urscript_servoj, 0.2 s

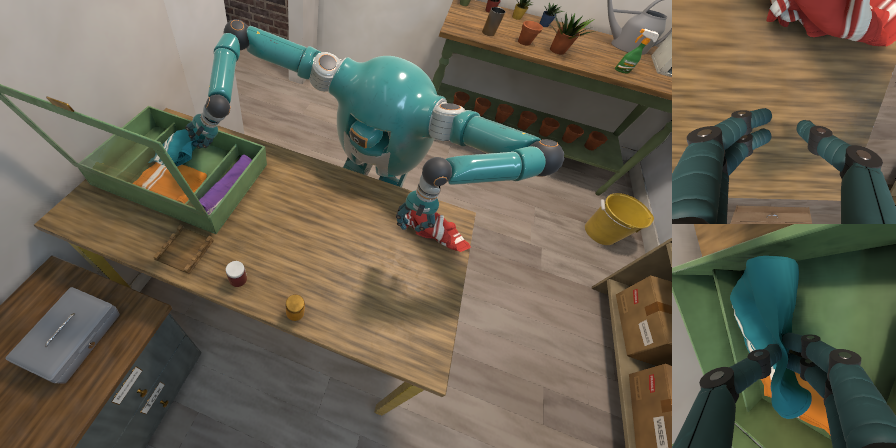R joints 98 99 -86 110 67 -87 -62, 462 -539 113, 10 -56 -82, -14 81 -57, 0, tips 0 -10 145, 12 6 146, -12 5 147. L joints 124 95 -91 123 -72 86 153, 403 296 184, 0 0 -100, -18 98 0, 24, tips 0 21 146, 12 -20 146, -12 -20 147. Torso joints 418. Base. Camera 1080 342 1021, -53 -23 -81, -52 85 9
servoj([1.7045, 1.7344, -1.5095, 1.9269, 1.1643, -1.5213, -1.0887]) # right
rq_move(255) # right
set_thumb([0.000, -0.010, 0.145]) # right
set_index([0.012, 0.006, 0.146]) # right
set_middle([-0.012, 0.005, 0.147]) # right
servoj([2.1692, 1.6645, -1.5964, 2.1545, -1.2502, 1.4946, 2.6669]) # left
rq_move(206) # left
set_thumb([0.000, 0.021, 0.146]) # left
set_index([0.012, -0.020, 0.146]) # left
set_middle([-0.012, -0.020, 0.147]) # left
set_torso([0.418])
set_base([0.000, 0.000, 0.0000])

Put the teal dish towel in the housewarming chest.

servoj([1.6816, 1.7083, -1.5155, 1.9540, 1.1481, -1.5190, -1.0311]) # right
set_thumb([0.000, 0.011, 0.134]) # right
set_index([0.012, -0.010, 0.138]) # right
set_middle([-0.012, -0.011, 0.138]) # right
set_thumb([0.000, 0.022, 0.146]) # left
set_index([0.012, -0.019, 0.147]) # left
set_middle([-0.012, -0.020, 0.146]) # left
set_base([0.000, 0.000, 0.0001])
